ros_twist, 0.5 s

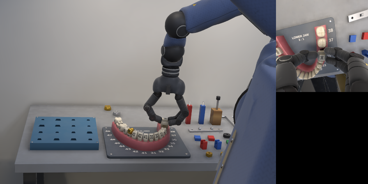R 404 -622 869, 1 0 -100, -98 -18 -1, 19, tips 0 -23 158, 15 15 160, -15 21 160. Base. Camera 94 777 1420, 27 -92 -30, -95 -31 7

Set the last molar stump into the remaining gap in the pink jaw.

twist: {linear: {x: 0.001, y: -0.002, z: -0.013}, angular: {x: 0.00, y: 0.00, z: 0.00}}
gripper: {position: 0.003}
thumb: {thumb_x: 0.000, thumb_y: 0.000, thumb_z: 0.000}
index: {index_x: 0.000, index_y: 0.000, index_z: 0.000}
middle: {middle_x: 0.000, middle_y: 0.000, middle_z: 0.000}
cmd_vel: {linear: {x: 0.000, y: 0.000}, angular: {z: 0.000}}
